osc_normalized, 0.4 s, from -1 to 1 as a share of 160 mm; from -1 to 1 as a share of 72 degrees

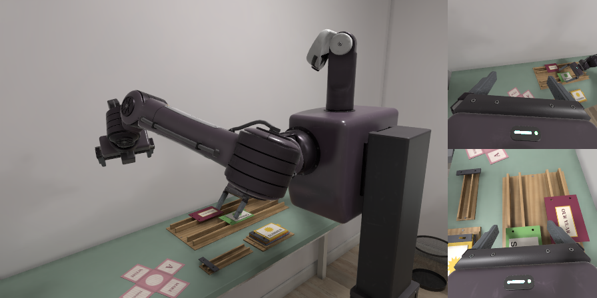R 531 17 66, 0 65 -76, 100 0 0, 106. L 400 471 420, 78 -29 -56, -30 -95 8, 110. Base. Camera -410 780 648, 76 -61 -25, -63 -77 -3

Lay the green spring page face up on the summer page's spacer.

[-0.006, 0.008, -0.152, 0.000, 0.000, 0.000, -0.92, 0.000, 0.000, 0.000, 0.000, 0.000, 0.000, -1.00, 0.000, 0.000, 0.000]
